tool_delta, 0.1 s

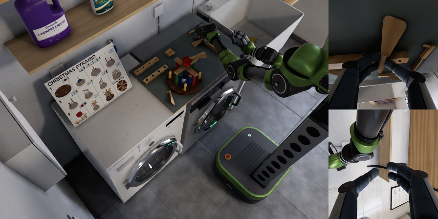R 415 1089 1150, -79 -46 41, 27 -86 -44, 17, tips 0 -17 145, 12 16 146, -12 16 146. L 282 1298 1336, 20 92 35, -62 -15 77, 6, tips 0 10 143, 12 -11 146, -12 -14 147. Base. Camera 2198, 1 86 51, 100 -1 0

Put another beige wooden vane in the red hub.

R500500500500500500501t500500500i500500500m500500500 L496503489500500500494t500482491i500515493m500517493 B500500500
